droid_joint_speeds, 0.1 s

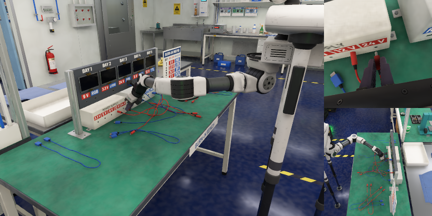R joints -49 91 100 88 -68 -54 -45, 923 47 46, 55 -4 -83, -6 -100 0, 11. Torso joints 613. Base. Camera 165 1074 587, 42 -82 -39, -89 -46 -1

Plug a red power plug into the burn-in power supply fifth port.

[0.07, -0.01, -0.02, -0.13, -0.04, 0.00, 0.10, 1.00, 0.000, 0.000, 0.000, 0.00]
